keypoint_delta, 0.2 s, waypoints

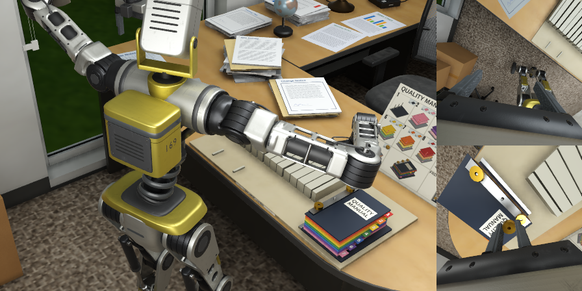R 431 1083 1310, 0 100 0, -11 0 99, 25. L -249 791 1674, 0 100 0, 84 0 -54, 110. Base. Camera 1972, 1 59 81, 100 -2 0

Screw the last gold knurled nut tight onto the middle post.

R478508496504499526495499471 L500500500 B500500500
